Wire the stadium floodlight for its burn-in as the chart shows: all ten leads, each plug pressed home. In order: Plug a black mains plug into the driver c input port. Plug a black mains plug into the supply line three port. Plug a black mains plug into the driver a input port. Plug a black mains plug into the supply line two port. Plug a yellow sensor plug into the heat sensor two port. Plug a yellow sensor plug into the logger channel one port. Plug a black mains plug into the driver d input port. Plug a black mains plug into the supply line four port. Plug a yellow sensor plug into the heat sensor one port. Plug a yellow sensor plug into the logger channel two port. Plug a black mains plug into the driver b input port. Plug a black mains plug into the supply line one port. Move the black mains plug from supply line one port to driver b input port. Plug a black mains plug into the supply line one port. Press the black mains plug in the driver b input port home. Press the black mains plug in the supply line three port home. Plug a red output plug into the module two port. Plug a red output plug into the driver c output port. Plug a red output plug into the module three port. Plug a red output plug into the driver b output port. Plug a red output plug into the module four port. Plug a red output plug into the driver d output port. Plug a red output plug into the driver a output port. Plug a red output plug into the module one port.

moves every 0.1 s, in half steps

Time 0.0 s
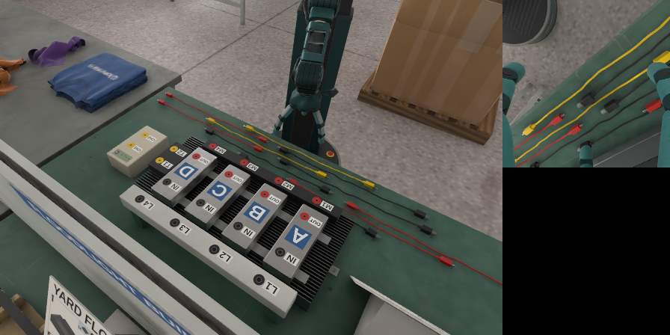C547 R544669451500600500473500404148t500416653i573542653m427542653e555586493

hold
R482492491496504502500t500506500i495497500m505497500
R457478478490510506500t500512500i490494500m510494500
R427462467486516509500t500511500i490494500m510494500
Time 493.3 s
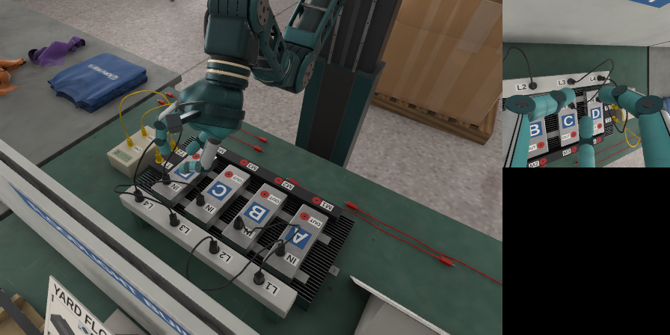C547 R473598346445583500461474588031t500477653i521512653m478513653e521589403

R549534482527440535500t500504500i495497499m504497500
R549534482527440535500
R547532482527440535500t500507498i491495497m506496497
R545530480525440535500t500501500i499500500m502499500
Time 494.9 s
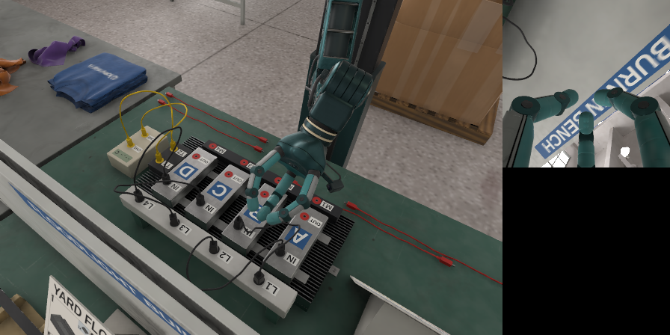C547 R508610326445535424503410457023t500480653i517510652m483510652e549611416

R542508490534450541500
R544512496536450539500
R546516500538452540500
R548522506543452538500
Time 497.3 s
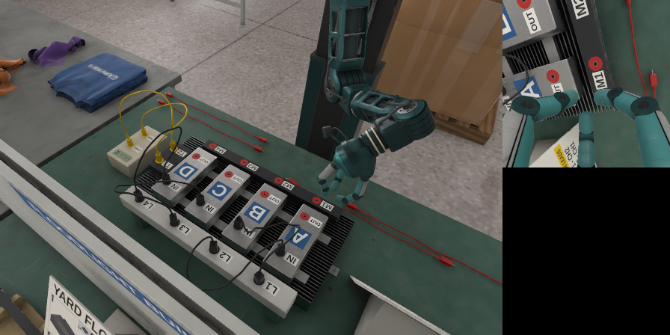C547 R554655374478598501596521518023t500480653i517510652m483510652e565620436

R520552599562458510500
R512548595562458510500
R506546592562458508500
R497542584560458506500
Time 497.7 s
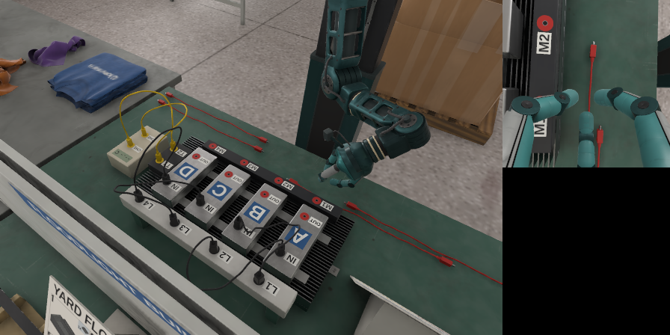C547 R556664394465587534583512554023t500480653i517510652m483510652e565622444

R491540576560458506500
R483540563558458506500
R478540553558456504500
R475542535556454498500
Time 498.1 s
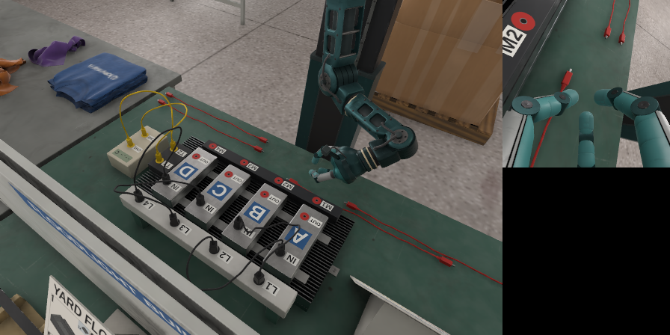C547 R551672408448566553562487577023t500480653i517510652m483510652e564623449

R471544519552454496500
R472546501542458494500
R474544489534464491500
R476540489522474493500
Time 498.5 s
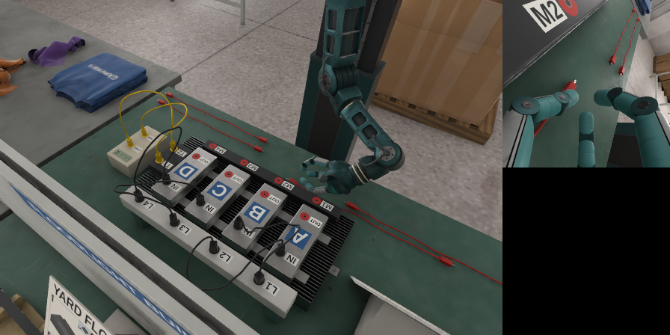C547 R546680408435553555540462584023t500480653i517510652m483510652e564623449

R480532495512484494500
R490520500
hold
hold
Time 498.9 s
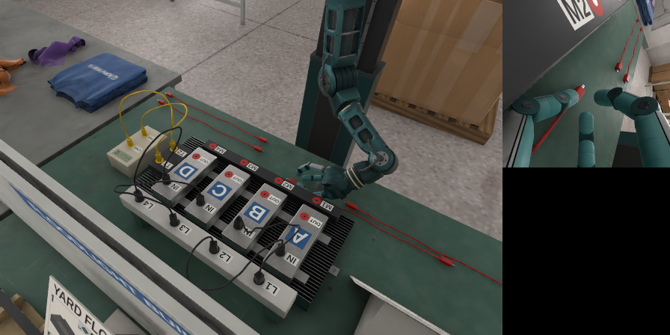C547 R543684407433551553533457584023t500480653i517510652m483510652e564623448

hold
R490514506
R482530511498498500500
R479534515
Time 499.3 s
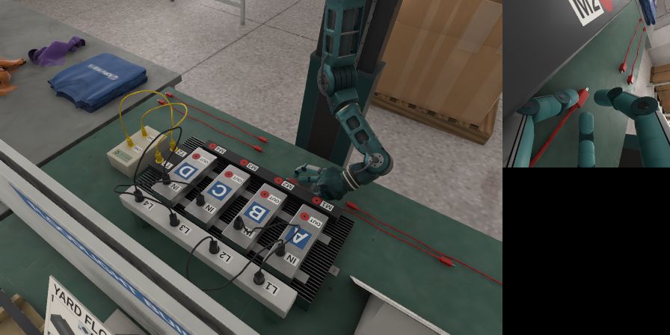C547 R541687408432552553533457584023t500480653i517510652m483510652e563623449

R483530513
R490518510
hold
Rt500504501i496498501m503498501
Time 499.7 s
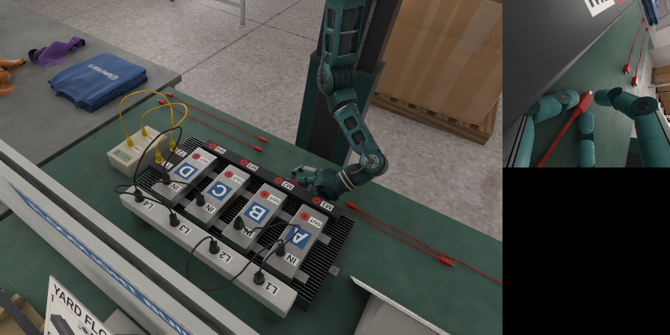C547 R539690410432552552532458585021t500482652i517510652m484509652e563623450

hold
Rt500504500i496498500
Rt500499500i494497499m499501500
Rt500499500i495497499
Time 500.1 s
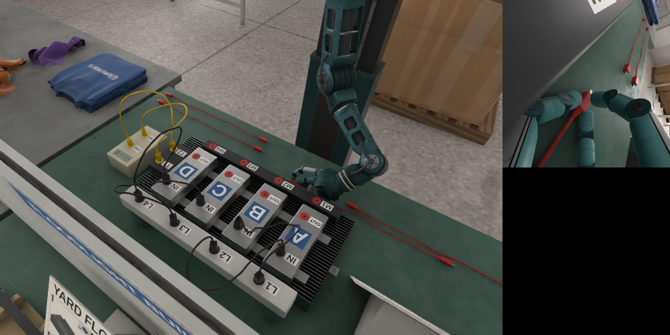C547 R540690410432552552532458585014t500485653i513507653m486508652e563623450

Ri495497500
Ri496498500
Ri496498500
Ri495497500
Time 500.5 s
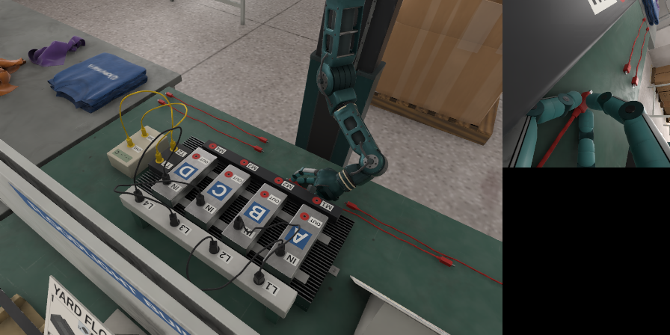C547 R539690410432552552532458585009t500485652i507504653m486508652e563623450

Rt500503499i496498498m502499499
Rt500506497i494496495m506496497
Rt500508496i492495493m510494495
R496502502i493496495m509495496
R498496500
R504486496i495497497
